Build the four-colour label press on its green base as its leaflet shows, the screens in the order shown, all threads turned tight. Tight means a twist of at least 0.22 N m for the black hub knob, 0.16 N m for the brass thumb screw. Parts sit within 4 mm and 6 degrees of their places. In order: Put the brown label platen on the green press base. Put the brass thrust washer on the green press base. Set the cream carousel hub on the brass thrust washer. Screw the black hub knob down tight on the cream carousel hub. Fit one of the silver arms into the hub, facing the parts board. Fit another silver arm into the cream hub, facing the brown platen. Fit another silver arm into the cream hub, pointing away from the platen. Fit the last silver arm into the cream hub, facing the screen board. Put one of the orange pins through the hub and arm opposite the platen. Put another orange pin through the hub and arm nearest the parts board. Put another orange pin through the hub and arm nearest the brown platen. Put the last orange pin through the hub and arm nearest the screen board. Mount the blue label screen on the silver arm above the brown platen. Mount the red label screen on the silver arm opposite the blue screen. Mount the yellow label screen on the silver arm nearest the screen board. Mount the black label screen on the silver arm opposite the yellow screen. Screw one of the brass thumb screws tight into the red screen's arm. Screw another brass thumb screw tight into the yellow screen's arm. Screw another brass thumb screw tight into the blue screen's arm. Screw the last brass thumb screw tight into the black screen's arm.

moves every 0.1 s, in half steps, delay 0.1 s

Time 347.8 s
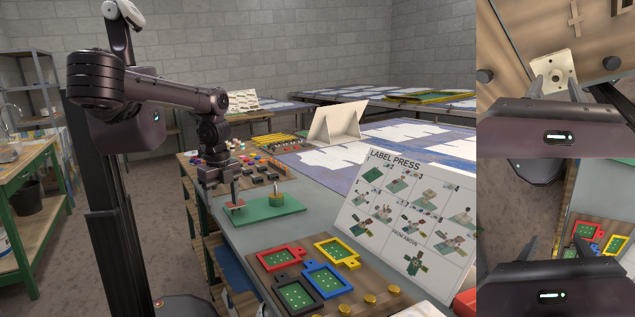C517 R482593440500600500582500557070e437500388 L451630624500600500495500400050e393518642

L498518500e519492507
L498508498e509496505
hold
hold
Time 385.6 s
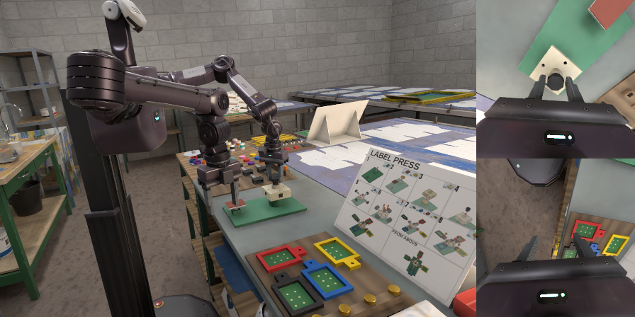C517 R482594440500600500582500557070e436500387 L528615534500600500419500558040e485502580

L497500504500390500500
L497500504498390500500
L497498504498392500500
L498498502500390500500
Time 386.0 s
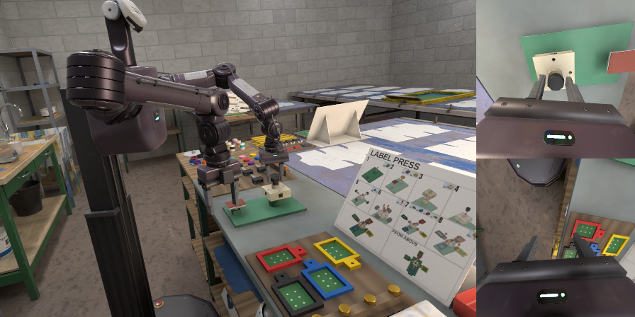C517 R482594440500600500582500557070e436500387 L528615535500600500402500479040e485508584

L498498502500390500500
L498500502500390500500
L498500502500390500500
L498500502500390500500
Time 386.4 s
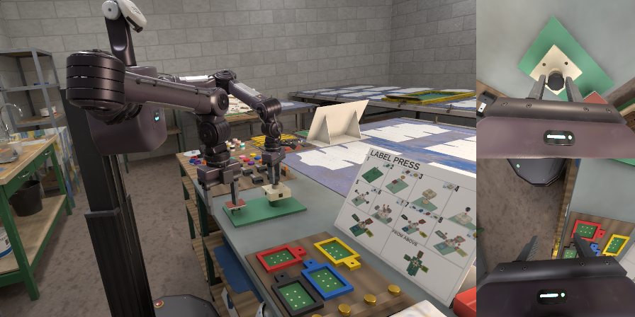C517 R482594440500600500582500557070e436500387 L528615534500600500451500413040e484515587

L498498502500390500500e498508498
L496498501500392500500
L496498501500392500500e501502496
L497500504500390500500e503498492
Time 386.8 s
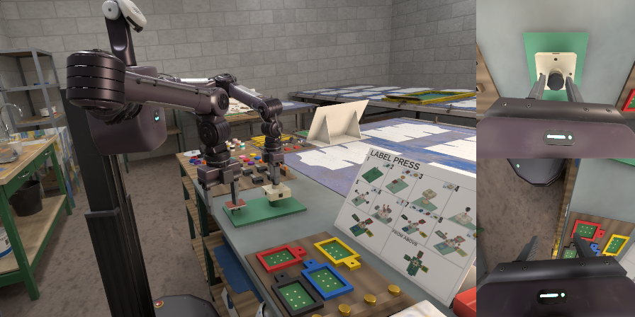C517 R482594440500600500582500557070e436500387 L528615534500600500533500406040e484519588

L500496500500390498500e501500494
L498500502500390500500e501502494
L496500501500390500500e501504494
L498498502500390500500e503498490
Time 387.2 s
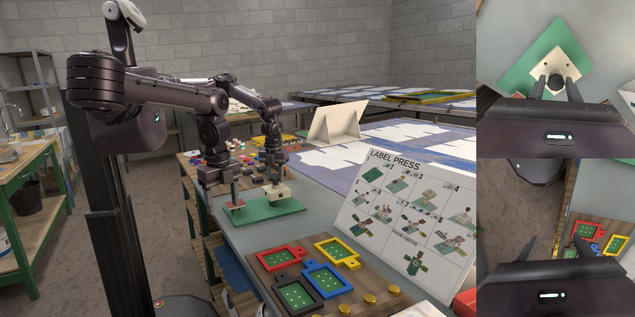C517 R482594440500600500582500557070e436501387 L528615535500600500592500462040e484518588

L498498502500390500500e501498492
L498498502500390500500e501502494
L496500501500390500500e501500494
L498498502500390500500e499502496
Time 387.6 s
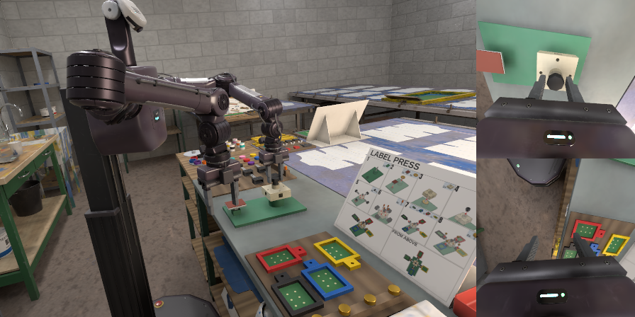C517 R482594440500600500582500557070e436500387 L528615535500600501590500544040e484518587

L498498502498390500500e503502496
L497500504498390500500e502506498
L497498504500392500500
L498498502500398500480
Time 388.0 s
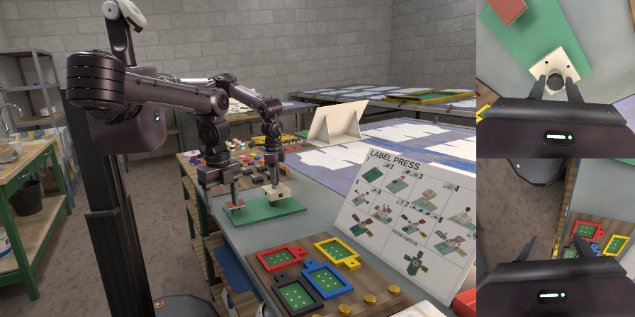C517 R482594440500600500582500557070e436500387 L528615535500600500527500596040e484519588

L498500502500436500500
hold
hold
L496498501500500500500
